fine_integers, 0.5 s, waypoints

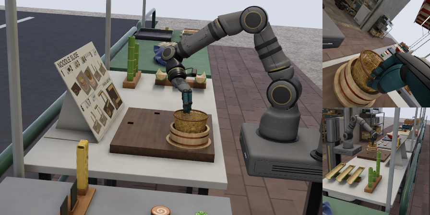R 383 46 121, -15 23 -96, -27 93 26, 0, tips 13 31 104, 18 42 104, 4 43 103. Base. Camera 387 1399 582, 6 -95 -32, -99 -8 6
38349,4567,12098,4394,-29682,-3757,0,1277,3097,10408,1760,4230,10440,372,4318,10263,0,0,0

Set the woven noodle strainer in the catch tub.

38331,4639,9730,4392,-29699,-3738,0,1359,4758,9761,1660,3270,9986,418,3751,9936,4,17,0
